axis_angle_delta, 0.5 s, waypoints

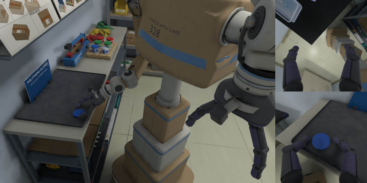R 392 -241 30, 80 -28 -54, -33 -94 0, 67, tips 0 -42 146, 0 41 146. L 348 399 418, 0 0 -100, 0 -100 0, 126, tips 0 75 146, 0 -74 147. Base. Camera 638 462 722, -53 -58 -62, -77 63 6

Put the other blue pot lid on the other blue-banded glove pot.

right position: 0.0 0.0 -1.5; rotation: 0.59 0.42 0.69 0.1; gripper: 6.6; thumb: 0.0 0.3 0.0; index: 0.0 -0.2 0.1
left position: 0.0 0.0 0.0; rotation: 0.78 -0.62 0.04 0.1
base: 0.0 0.0 0.0
